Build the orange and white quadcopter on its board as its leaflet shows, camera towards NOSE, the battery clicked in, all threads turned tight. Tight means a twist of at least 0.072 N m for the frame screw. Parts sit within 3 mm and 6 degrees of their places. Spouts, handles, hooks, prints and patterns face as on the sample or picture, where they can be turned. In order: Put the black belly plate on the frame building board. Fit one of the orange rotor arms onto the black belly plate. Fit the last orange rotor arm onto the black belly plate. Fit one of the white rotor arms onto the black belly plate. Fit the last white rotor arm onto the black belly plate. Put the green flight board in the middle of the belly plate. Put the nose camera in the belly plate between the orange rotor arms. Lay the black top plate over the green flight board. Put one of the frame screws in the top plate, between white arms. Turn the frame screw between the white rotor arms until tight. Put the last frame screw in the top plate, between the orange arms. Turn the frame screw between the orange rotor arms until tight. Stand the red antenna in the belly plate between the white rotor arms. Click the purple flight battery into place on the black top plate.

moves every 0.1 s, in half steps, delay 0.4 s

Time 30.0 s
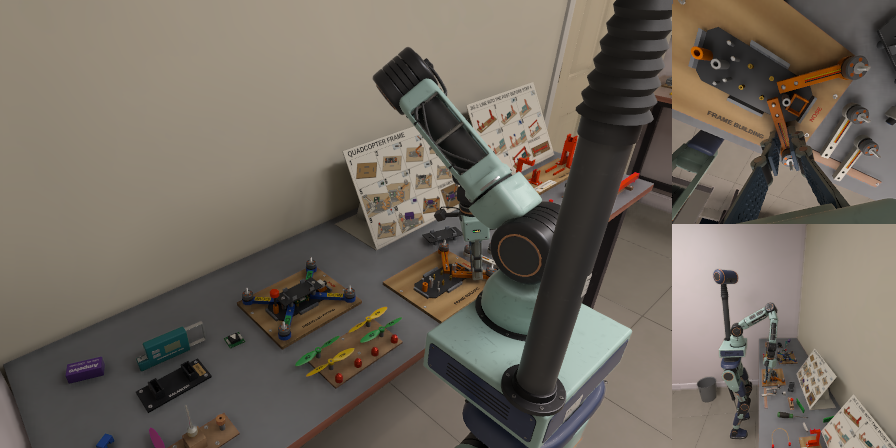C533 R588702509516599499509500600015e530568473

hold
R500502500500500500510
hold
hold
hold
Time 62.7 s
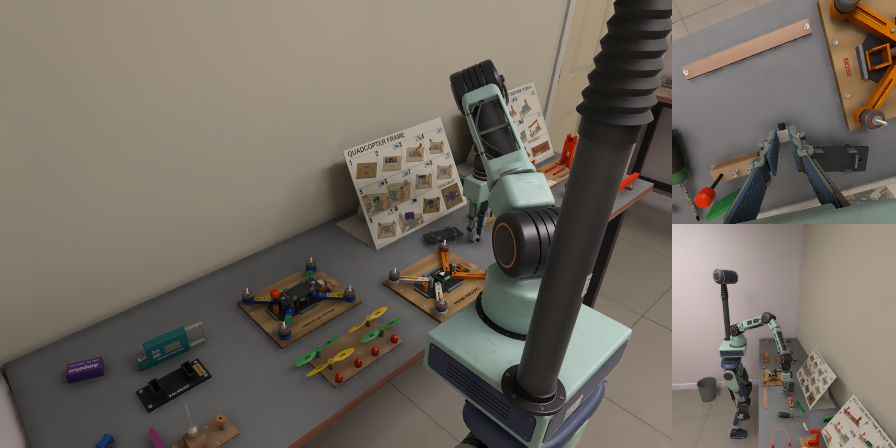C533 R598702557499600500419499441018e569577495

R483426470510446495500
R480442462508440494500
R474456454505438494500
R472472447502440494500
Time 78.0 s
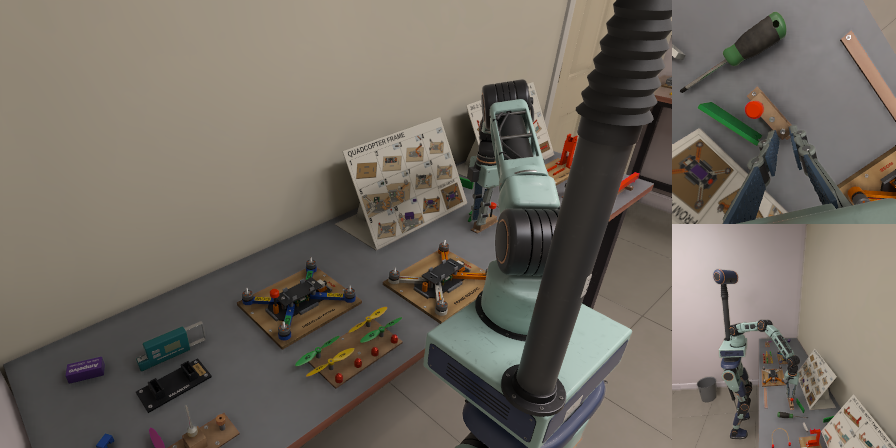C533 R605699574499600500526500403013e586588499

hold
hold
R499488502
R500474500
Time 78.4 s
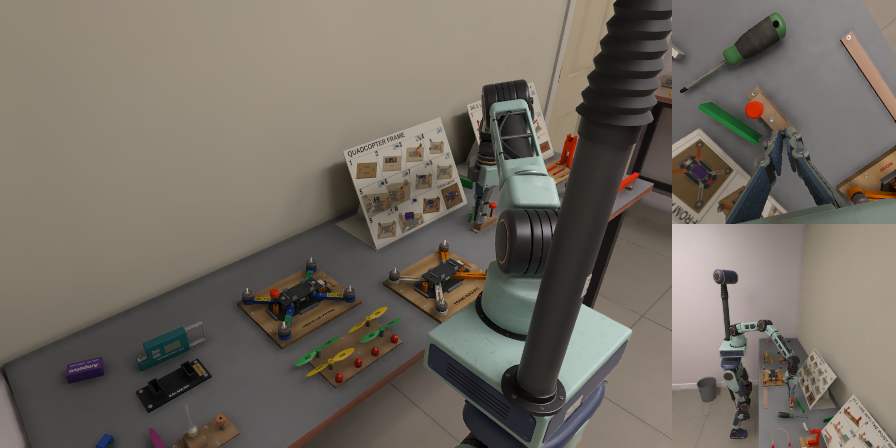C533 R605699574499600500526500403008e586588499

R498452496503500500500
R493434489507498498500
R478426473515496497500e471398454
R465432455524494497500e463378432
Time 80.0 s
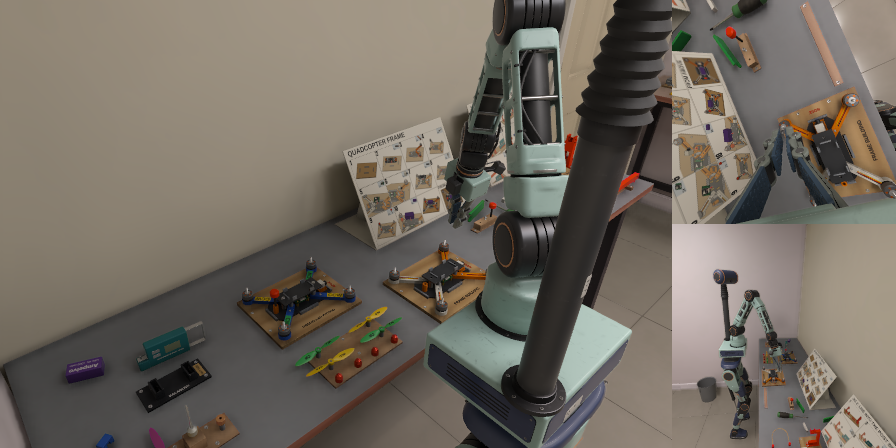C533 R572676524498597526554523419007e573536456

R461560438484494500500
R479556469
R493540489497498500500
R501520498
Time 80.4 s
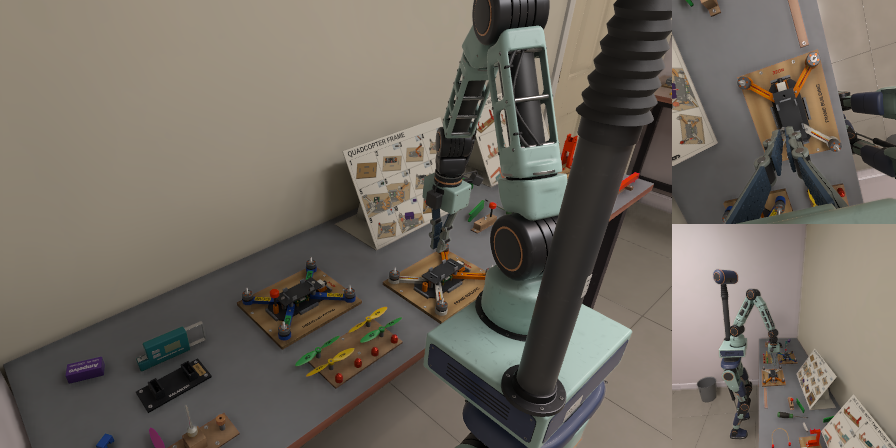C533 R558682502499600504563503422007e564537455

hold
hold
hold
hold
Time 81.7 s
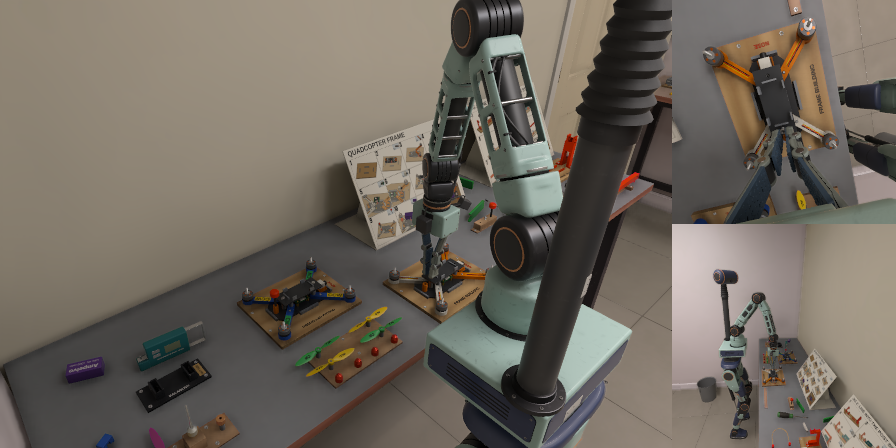C533 R556692498500600500564500423007e560543463

R500508500
hold
hold
R499502502500528500500
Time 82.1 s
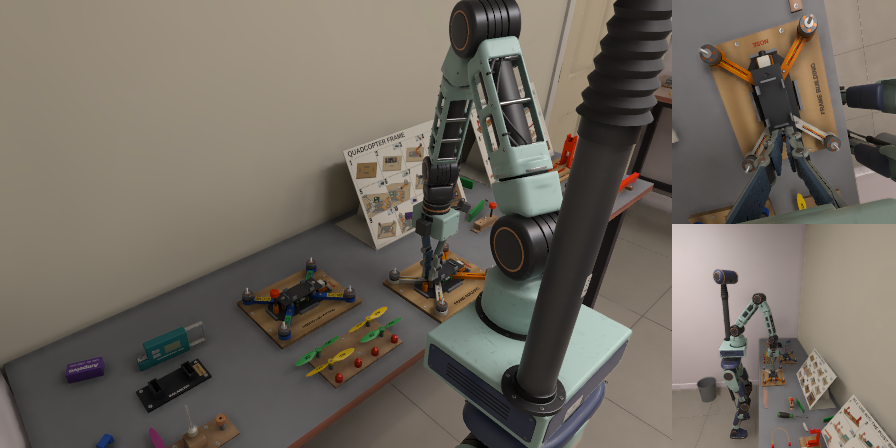C533 R555695498500600500564500423007e560544465

R497500503500544503505
R500500500500500503500
R501500496500444500500
R502502494500418500500
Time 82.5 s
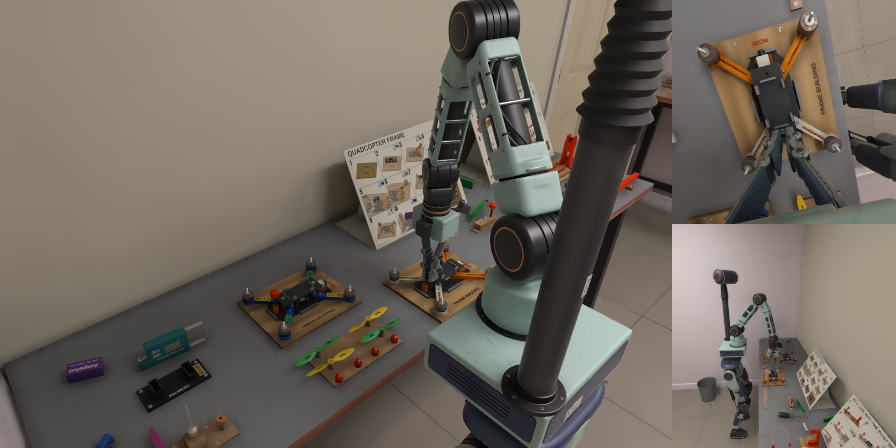C533 R555695498500600500562500422008e559544465

R503502497500426500494e520498504
R500500500500496500500
R496500502500572500500
R495500506500604500500
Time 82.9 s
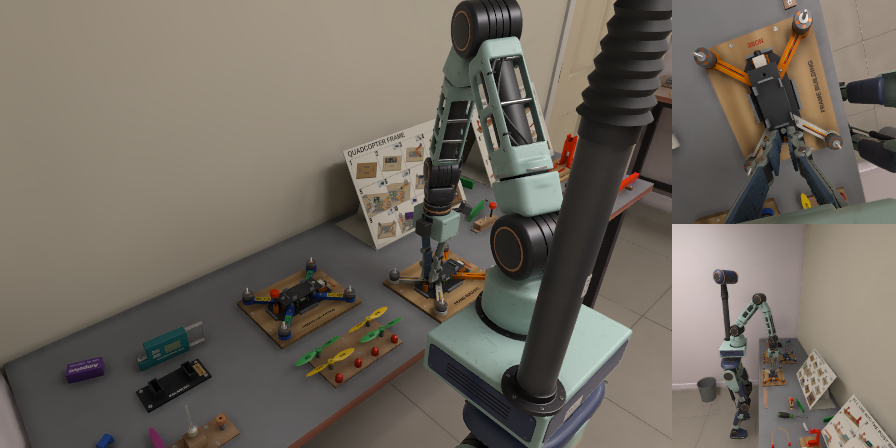C533 R555695498500600500572500431013e563544466

R495498506500594500505
R499498502500518500500e490500497
R501500496500436500500
R505500494500396500500
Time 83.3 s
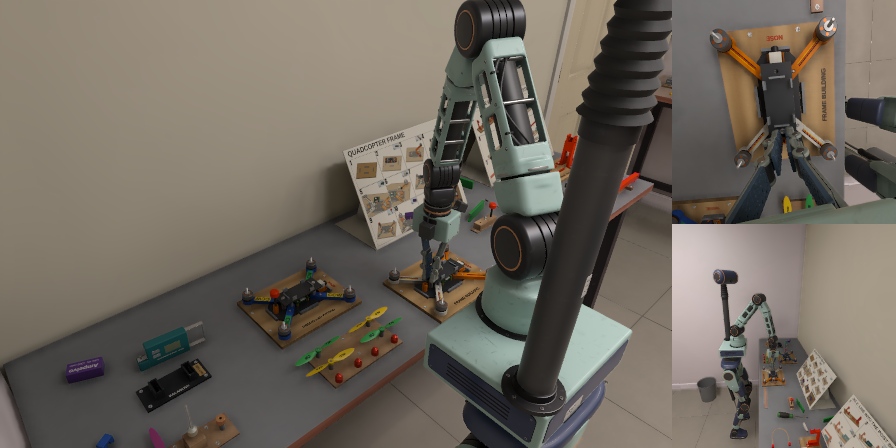C533 R555695498500600500562500421008e560544465

R507500495500404500494
R501500498500484500500
R496500502500566500500e477502496
R494500508500602500500
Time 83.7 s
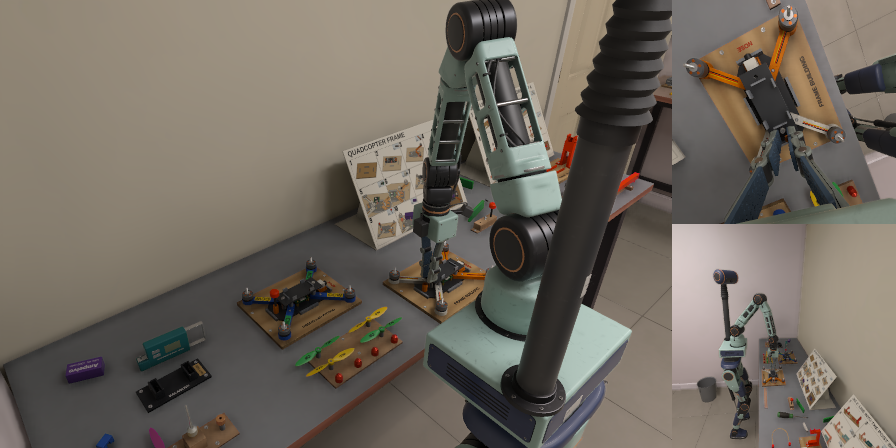C533 R555695498500600500566500425013e562544465

R495500506500594500505
R499500502500518500500
R501500496500434500500e519496503
R505498494502396501500
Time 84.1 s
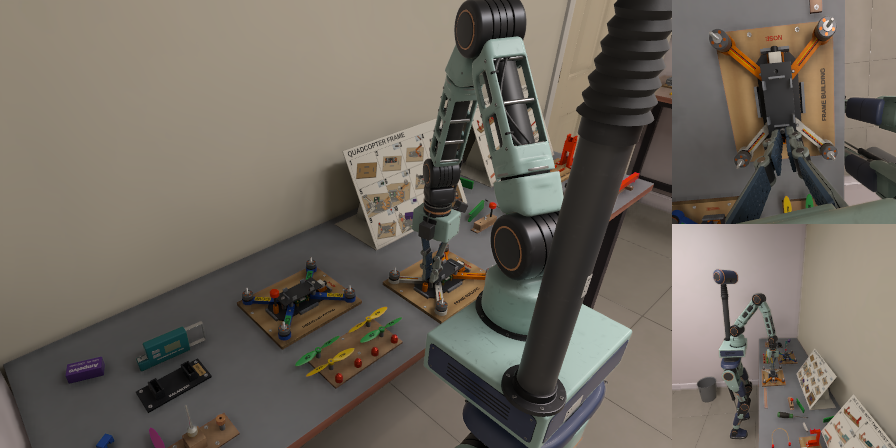C533 R555695498500600500562500422008e560544465

R507500495502406501494
R503500500500484500500
R495500503498566499500e473504495
R492500506500604500500
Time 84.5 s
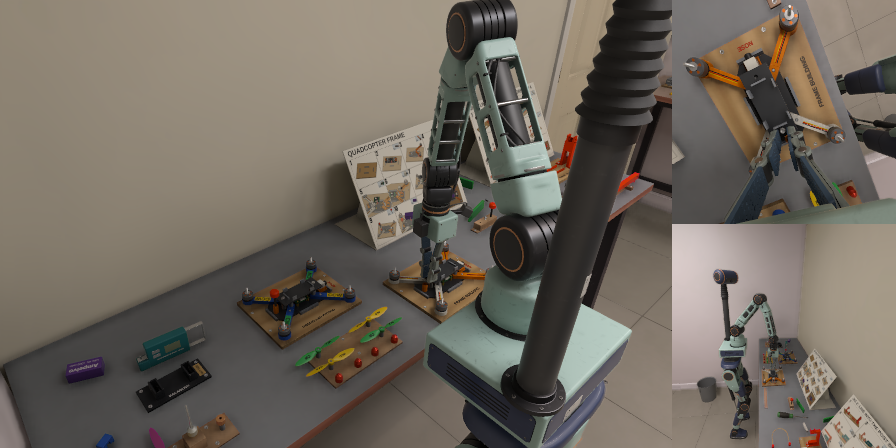C533 R555695498500600500566500425013e562544465

R495500506500594500505e465504494
R499500502500518500500e490500499
R501500496500436500500
R504500493499398502500
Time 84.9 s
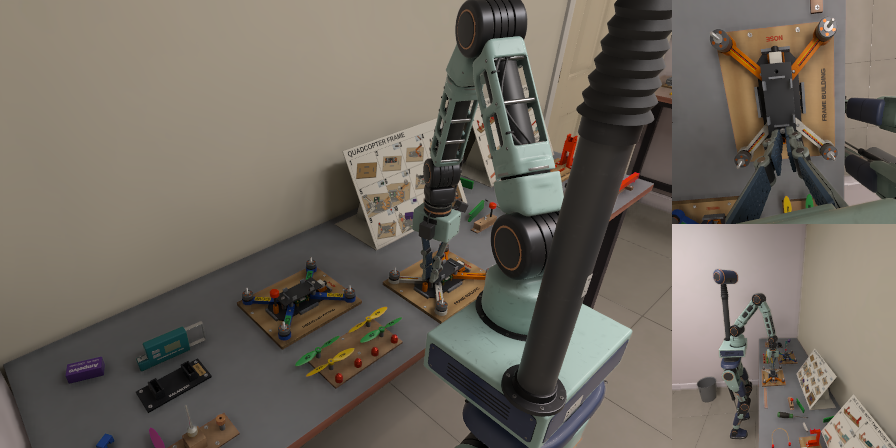C533 R555695498500600500562500421008e560544465

R504500495499404502497
R501500498500482500500e503500500
R497500503500568500496
R493500505500604500500
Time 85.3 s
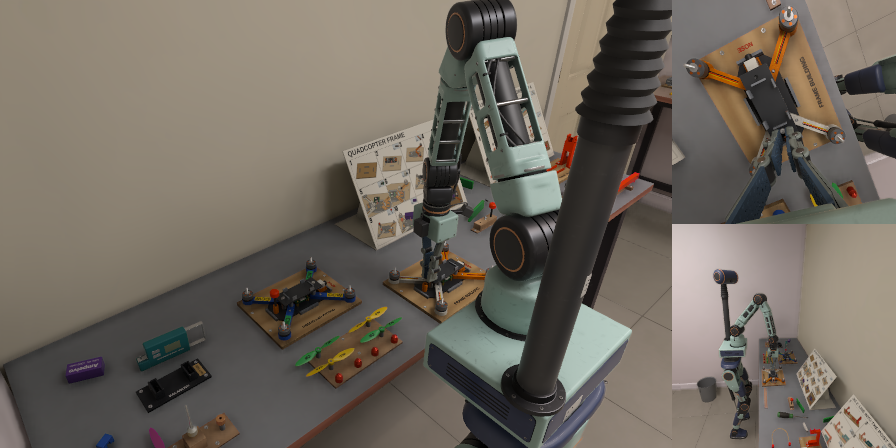C533 R555695498500600500566500425008e562544466

R495498506500594500505
R499498502500518500500
R503500497500434500500
R507500495500396500500e527496505
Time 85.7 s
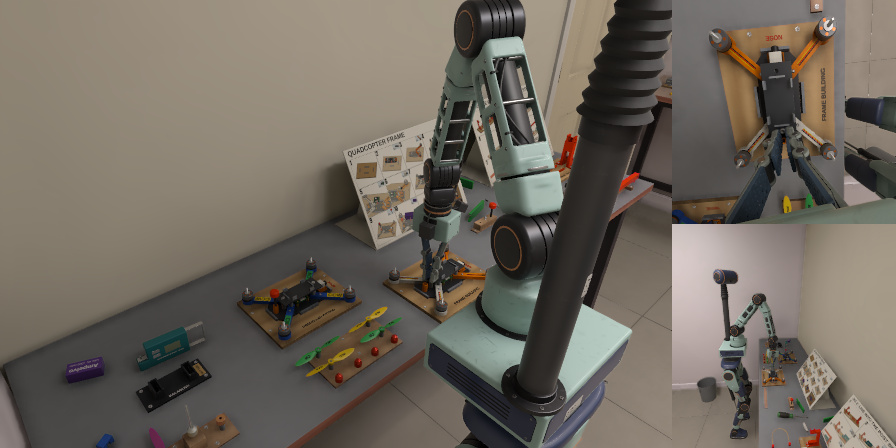C533 R555695498499600500562500421008e560544465

R505500494500404500494e526498504
R500500497500482500500e506500500
R497500503500566500500
R494500508500604500500
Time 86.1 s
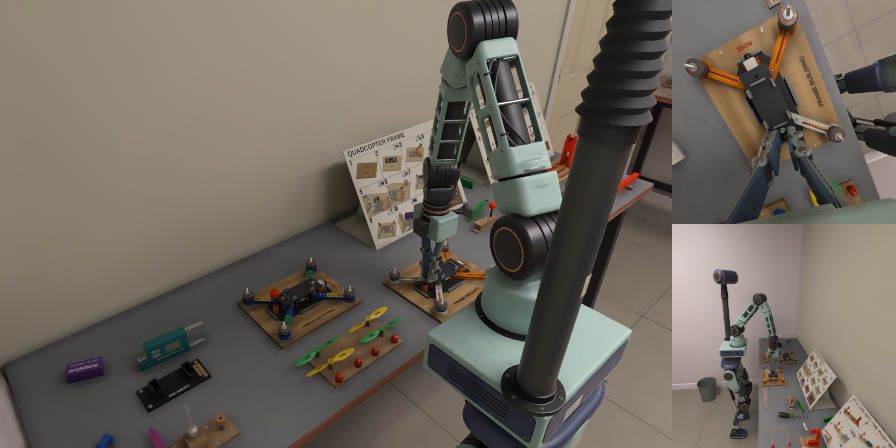C533 R555695498499600500566500425013e562544466

R496500507500596500505
R499500502500516500500
R501500496500432500500e514496502
R505500494502396501500
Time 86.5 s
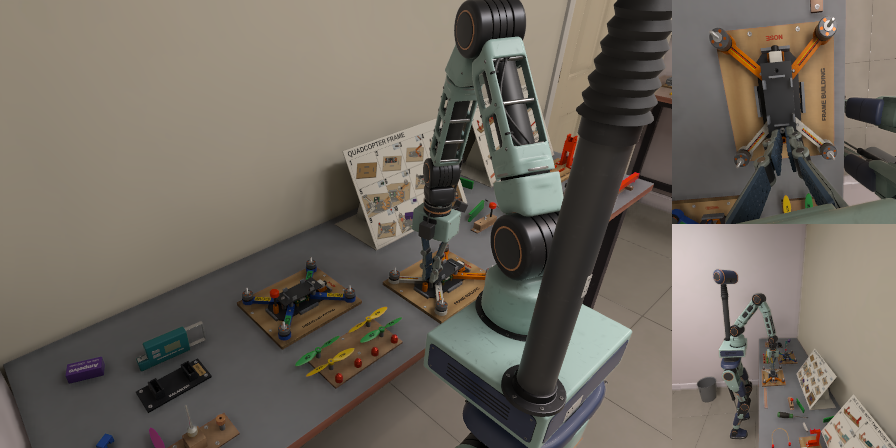C533 R555695498499600500561500421008e560544465

R507500495502406501494
R503500500500482500500
R496500502500566500500
R493500505500604500500
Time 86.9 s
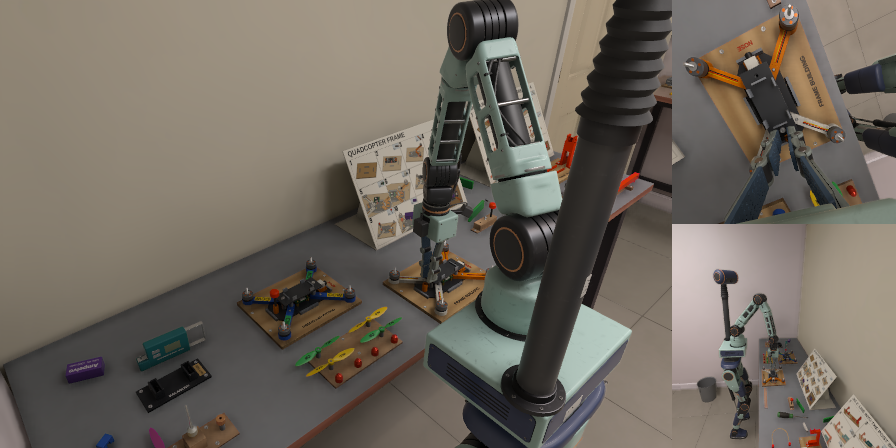C533 R555695498499600500566500425013e562544466

R495500506500594500505e461504493
R499500502500518500500
R501500496500434500500
R506500492500396500500
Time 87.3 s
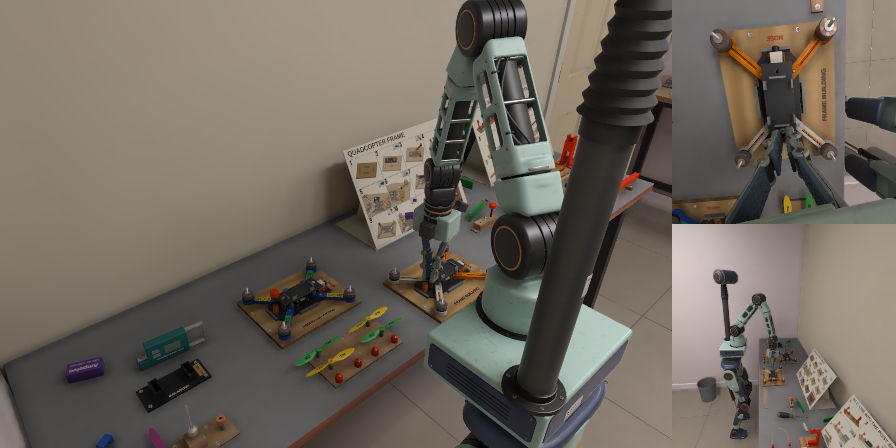C533 R555695498499600500562501422008e560544465

R507500495500404500494
R500500500500484500500
R496500505500568500500
R495500506500602500500
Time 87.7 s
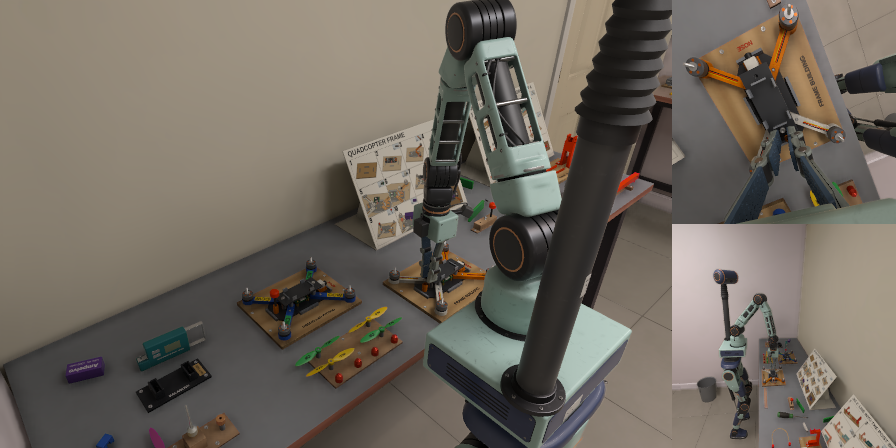C533 R555695498499600500566500425013e562544466

R495500506500594500505e464504493
R499498502500518500500
R501500496500434500500
R506500492500398500500
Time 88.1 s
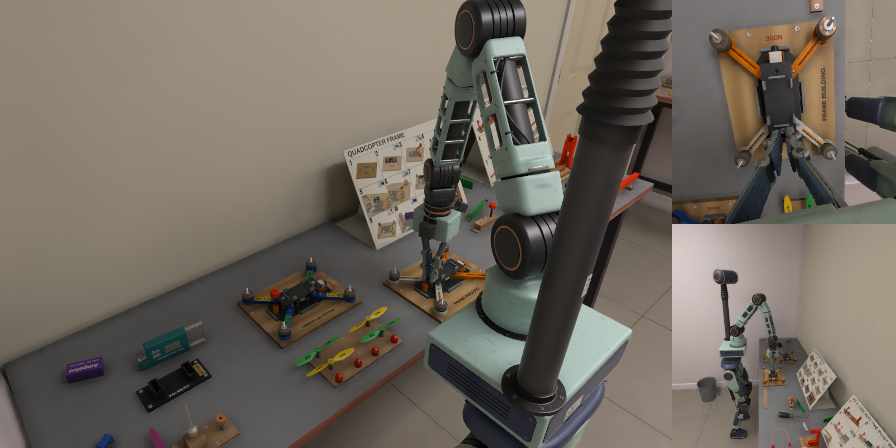C533 R555695498499600500562500422008e560544465

R507500495500406500494
R500500500500484500500
R496500505500566500500
R495500506500592500500e465502492
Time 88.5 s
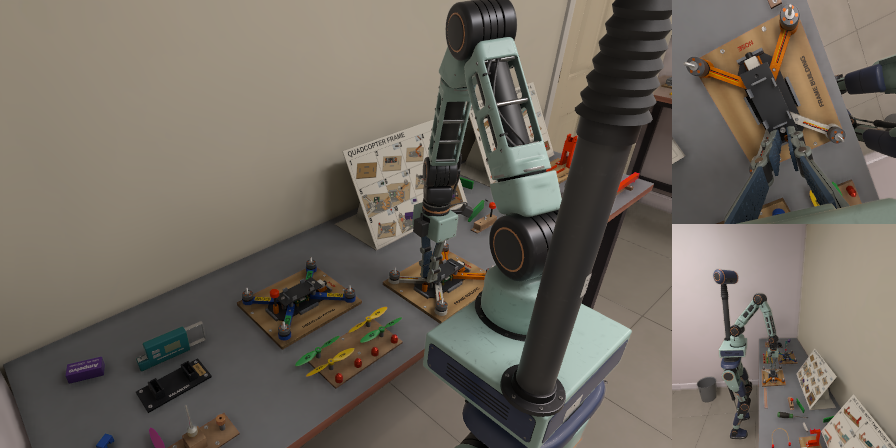C533 R555695498499600500566500425013e562544466

R496500505500586500500
R497500503500552500497
hold
hold
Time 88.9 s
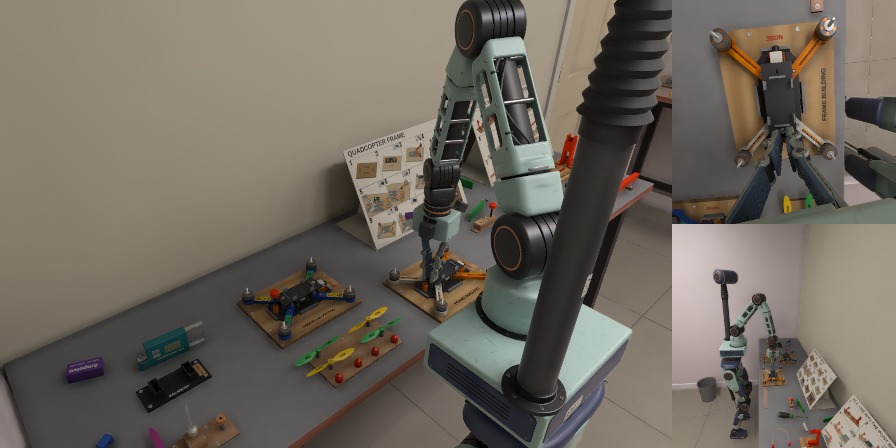C533 R555695498499600500563500422008e560544465

R500500497500462500505
R502500494500424500500
R505500494500404500500
R504500495500410500494
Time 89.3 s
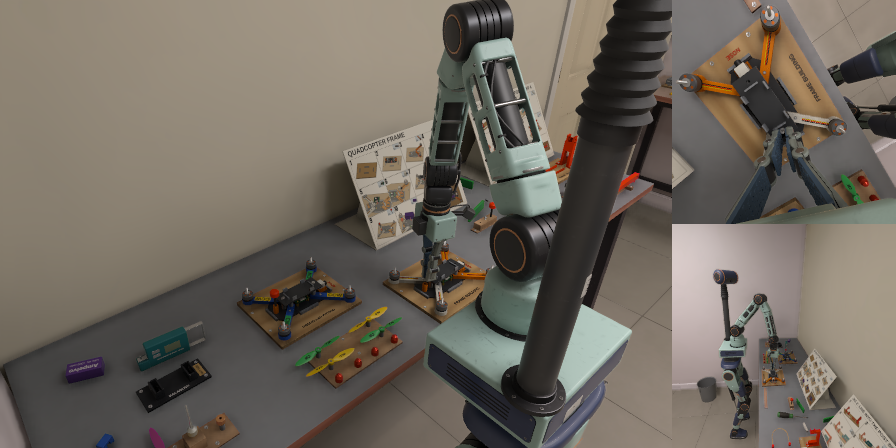C533 R555695499499600500535500406007e557545465

R500500500500484500500
R496500505500568500500
R495500506500604500500e464504496
R496500507500594500505e465504494
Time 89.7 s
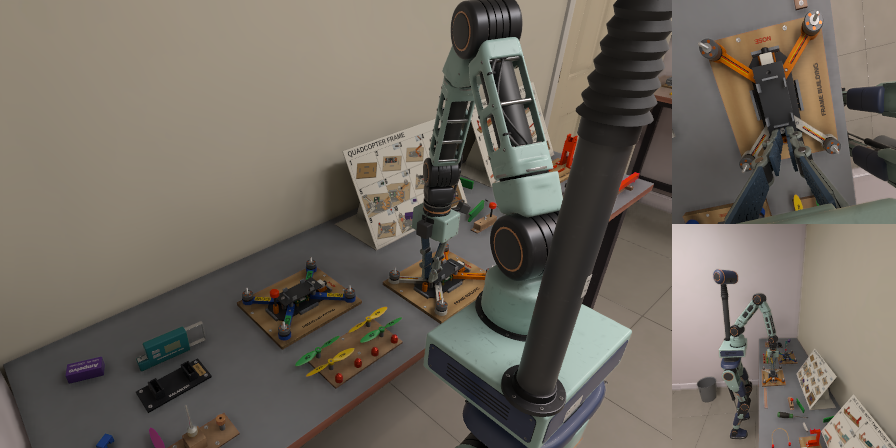C533 R556695498500600500580500440012e563544465

R499500502500518500500e493500499
R504500495502436501500
R505502494502396501500
R504500495500404500494
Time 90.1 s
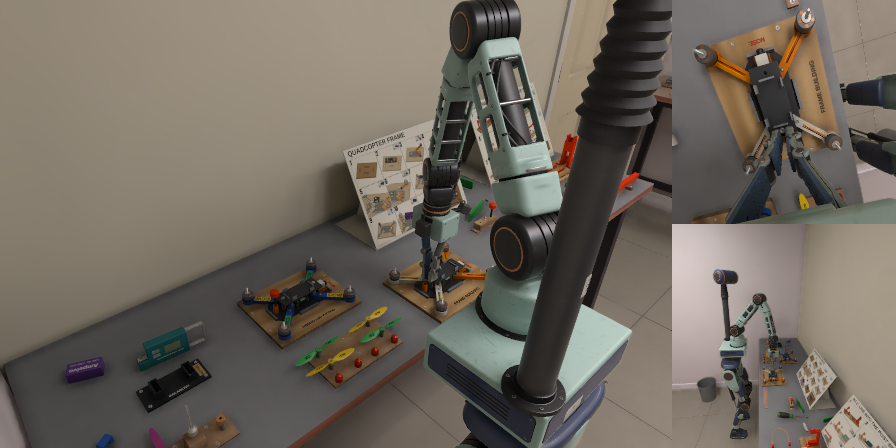C533 R555695499500600500546500411008e558544465

R501500498500484500500
R497500503500566500500e474502494
R495500506500602500500
R495500506500596500505
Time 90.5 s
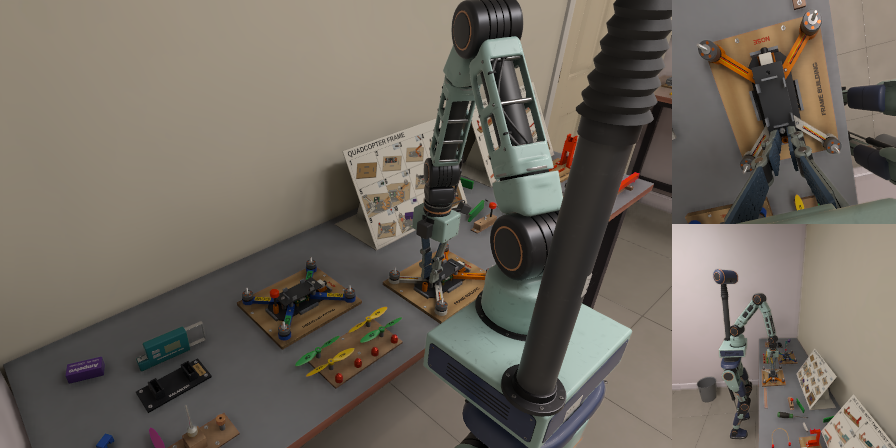C533 R556695498499600500580501439013e564544466

R499500502500518500500
R501500496500434500500
R505500494500396500500
R507500495500404500494
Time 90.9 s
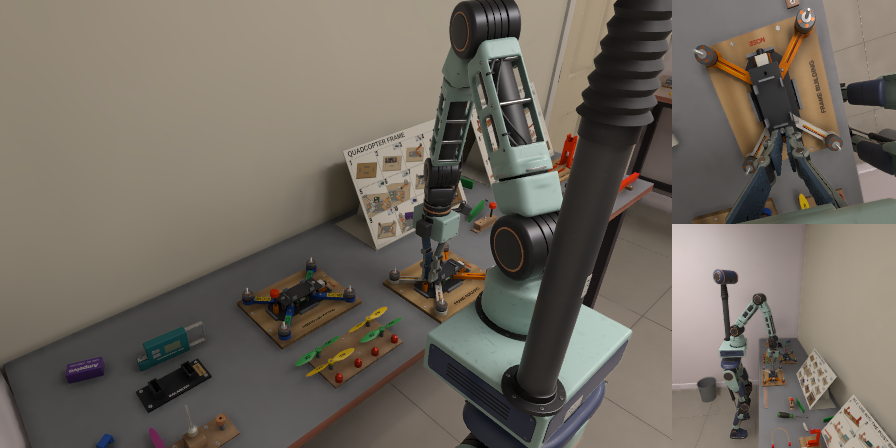C533 R555695499499600500545500411008e558544464

R501500498500482500500e502500501
R496500505500566500500
R494500508500604500500
R495500506500594500505
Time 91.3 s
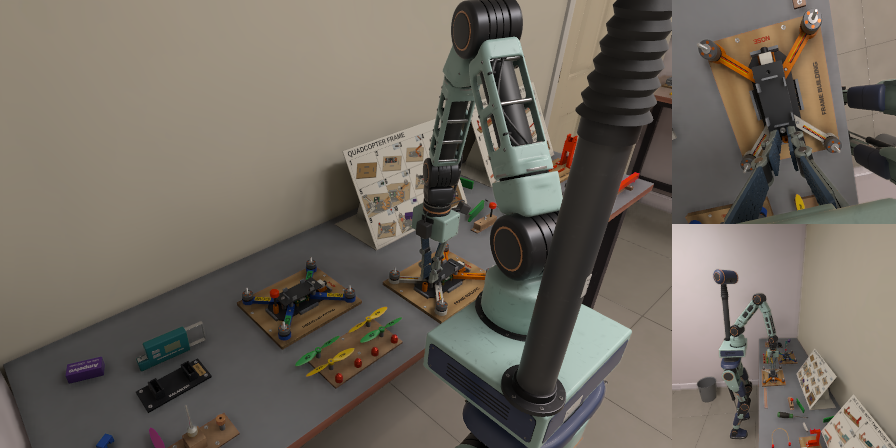C533 R556695498499600500579501439013e564544466

R499500502500518500500
R501500496500434500500
R505500494500396500500e530496505
R505500494500404500493e529498503
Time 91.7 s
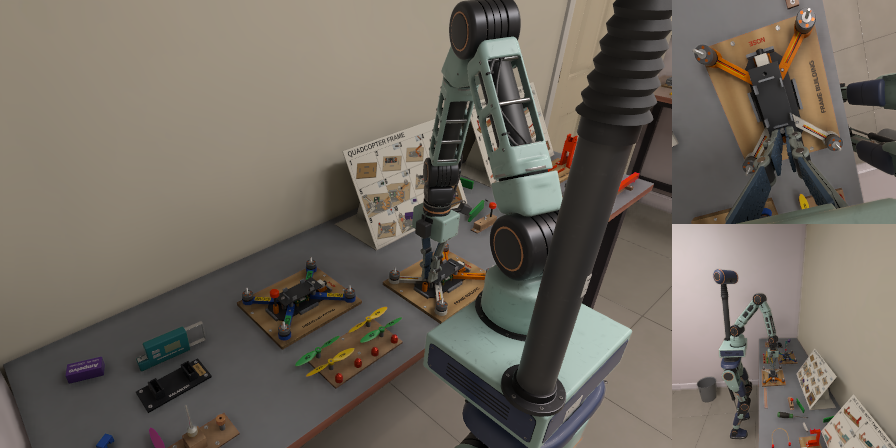C533 R555695499499600500545500411008e558544465

R501500498500482500500e506500500
R497500503500566500500
R494500508500604500500
R495500506502594501505
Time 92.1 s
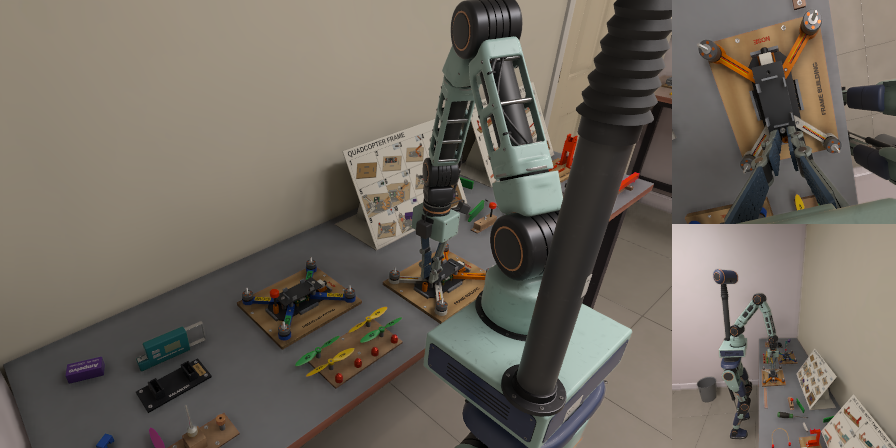C533 R556695498500600500579500439013e563544466

R499500502502518501500e491500498
R502500494500434500500
R506502492500396500500
R505500497500406500494
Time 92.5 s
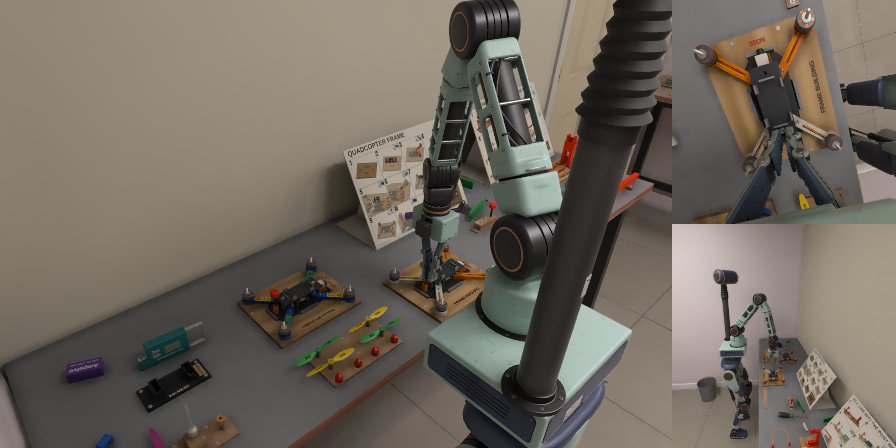C533 R555695499500600500545500411007e558544465

R500500500500480500500
R496500502500564500500
R495500506500602500500
R495500506500596500505e464504493
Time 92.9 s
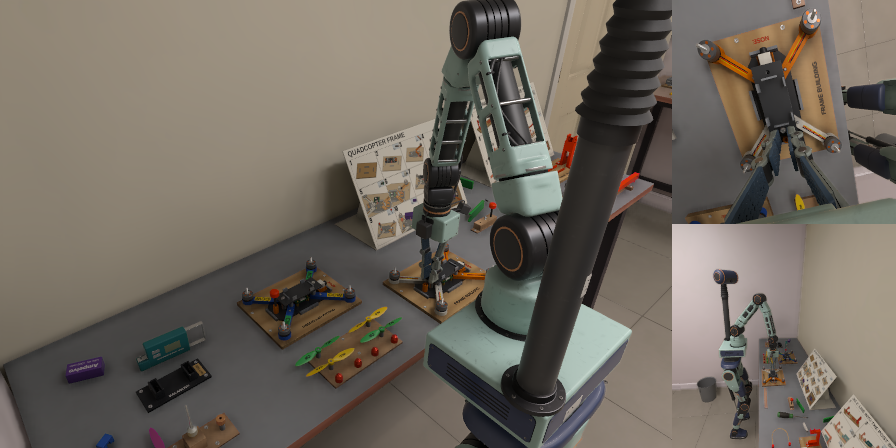C533 R556695498499600500579501439013e563544466

R499500502500518500500e488502498
R501500496500434500500
R505500494500396500500
R507500495500404500494
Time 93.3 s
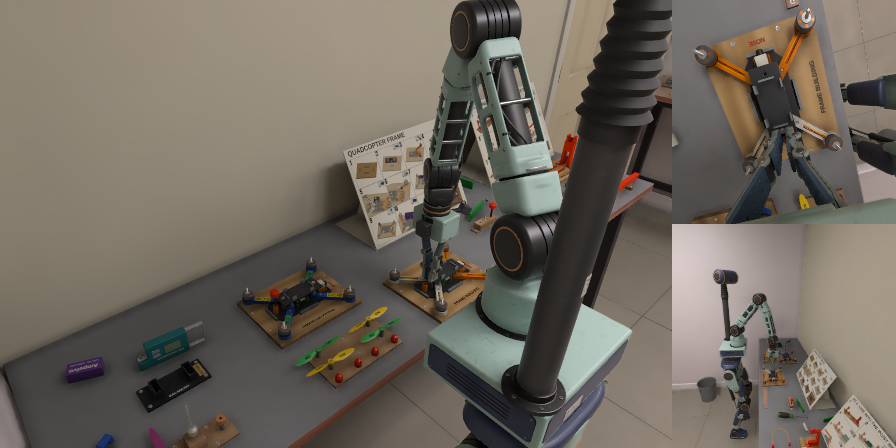C533 R555695499499600500545500411008e558544465

R501500498500482500500
R497500503500566500500
R495500506500604500500e462504492
R495500506500594500505e464504493
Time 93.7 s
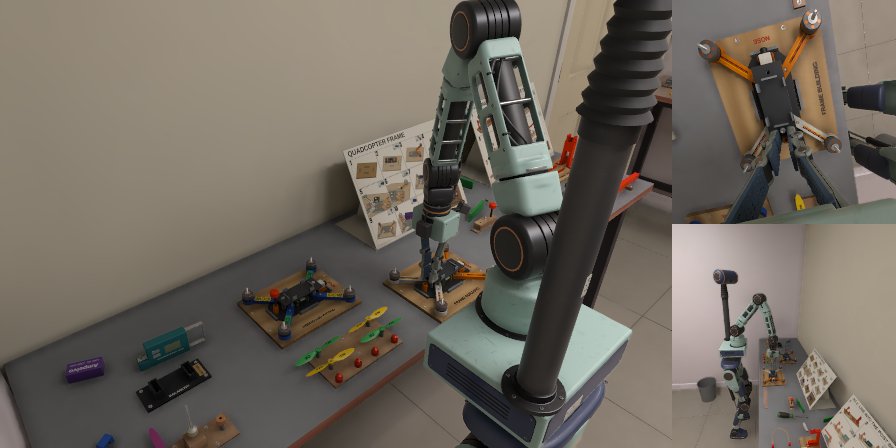C533 R556695498500600500579500439013e563544466

R499500502500518500500e491500498
R501500496500434500500
R505500494500396500500
R504500495500404500497
